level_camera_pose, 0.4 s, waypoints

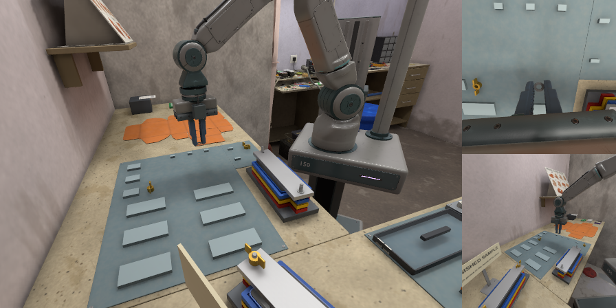R -104 266 591, -1 100 0, 91 1 42, 15. Base. Camera 371, -2 47 88, 100 4 0
R474566398499600500591501542015 B500500500

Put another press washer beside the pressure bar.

R511563394500600501588500547013
